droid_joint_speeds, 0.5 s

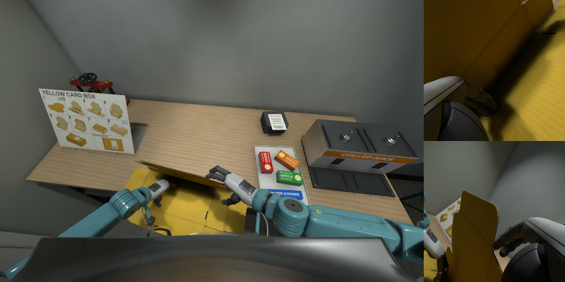R joints 19 49 -77 128 -32 -28 83, 278 -18 967, 19 56 -81, 72 49 50, 84, tips 15 -3 124, 22 96 125, 4 96 125. L joints -7 37 -35 102 17 -35 12, 315 199 778, 1 -1 -100, -87 49 -1, 82, tips 15 2 125, 21 -96 125, 4 -95 126. Torso joints 433. Base. Head 0 54. Camera 104 -1 1480, 58 0 -81, 0 -100 0

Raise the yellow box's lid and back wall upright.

[0.20, -0.35, 0.30, -0.26, 0.62, -0.43, 0.48, 0.14, 0.000, 0.000, 0.000, 0.000, 0.000, 0.000, 0.000, 0.000, 0.000, 0.00, 0.00, 0.00, 0.00, 0.00, 0.00, 0.00, 0.14, 0.000, 0.000, 0.000, 0.000, 0.000, 0.000, -0.001, -0.002, -0.001, 0.001, 0.000, 0.000, 0.000, 0.00, 0.00]
